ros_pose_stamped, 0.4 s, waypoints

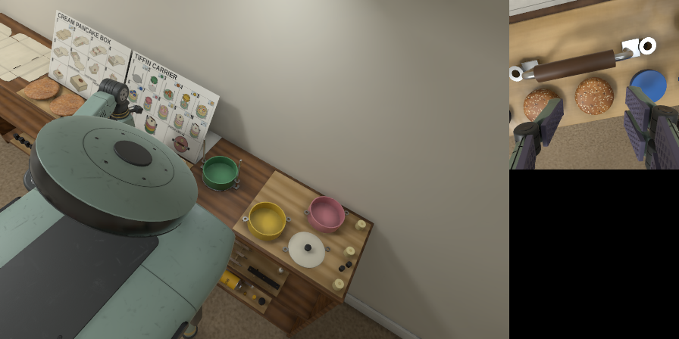R 469 455 75, 0 0 -100, -20 -98 0, 62. Base. Camera -34 -275 1037, 57 21 -79, 52 -84 15
pose: {position: {x: 0.4690, y: 0.4554, z: 0.0746}, orientation: {x: -0.995, y: 0.100, z: 0.002, w: 0.000}}
gripper: {position: 0.0622}
base: {forward: 0.0000, left: 0.0000, turn_left: 0.000}

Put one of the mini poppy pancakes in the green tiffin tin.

pose: {position: {x: 0.4697, y: 0.4550, z: 0.0257}, orientation: {x: -0.995, y: 0.100, z: 0.002, w: 0.000}}
